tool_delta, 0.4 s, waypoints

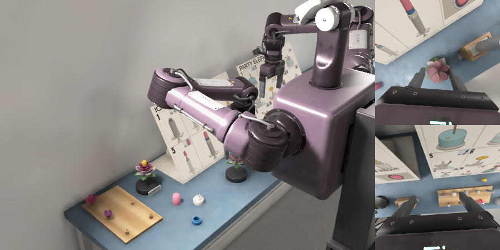R 319 725 1523, 0 100 0, 70 0 72, 110. L 147 821 1202, -4 97 23, 99 0 17, 61. Base. Camera 922, -2 50 87, 100 3 0

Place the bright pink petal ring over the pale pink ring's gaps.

R500500500 L504464467500498495500 B500500500
